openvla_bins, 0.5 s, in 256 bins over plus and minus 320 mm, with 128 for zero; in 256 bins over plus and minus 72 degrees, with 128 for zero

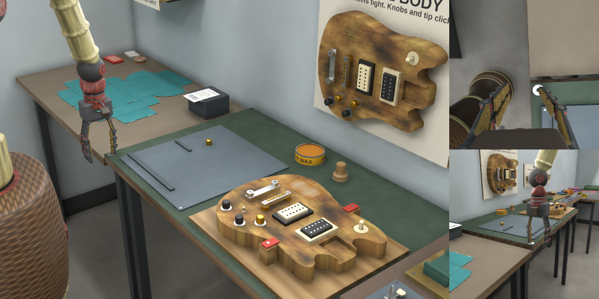R -392 7 1803, 1 89 46, 82 -27 50, 71. Base. Camera 1695, -2 -88 -47

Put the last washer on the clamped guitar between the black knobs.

125 129 127 128 128 128 135 128 128 128
